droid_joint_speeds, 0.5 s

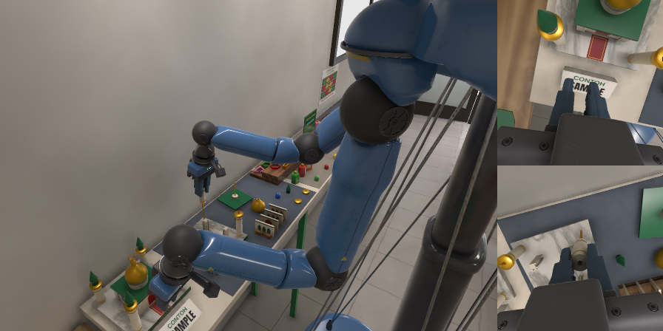R joints -33 40 67 -6 -99 36, 596 100 156, 16 -1 -99, -6 -100 0, 20. L joints 42 1 117 12 -102 -35, 406 451 123, 34 3 -94, 6 -100 -1, 18. Torso joints 766. Base. Camera -12 735 754, 48 -72 -50, -84 -55 -1

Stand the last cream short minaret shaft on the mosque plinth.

[0.00, 0.00, -0.06, 0.00, 0.06, 0.00, 1.00, 0.00, 0.00, 0.00, 0.00, 0.00, 0.00, 0.80, 0.000, 0.000, 0.000, 0.000]
